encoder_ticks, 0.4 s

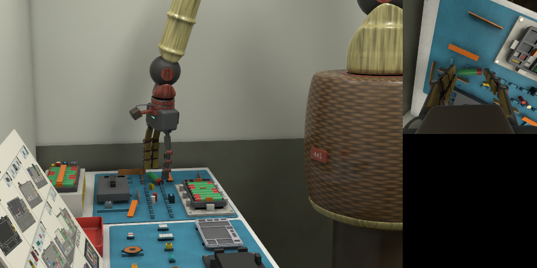R joints 40 41 34 86 -30 13 159, 458 -401 870, 2 -17 -99, -17 97 -17, 70. Torso joints 410. Base. Camera 1009 1130 1270, -40 -90 -18, -91 41 0
2506,2516,2440,3023,1705,2193,3858,70,410,0,0,2048

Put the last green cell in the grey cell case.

2508,2526,2456,3004,1686,2183,3875,70,410,0,0,2048
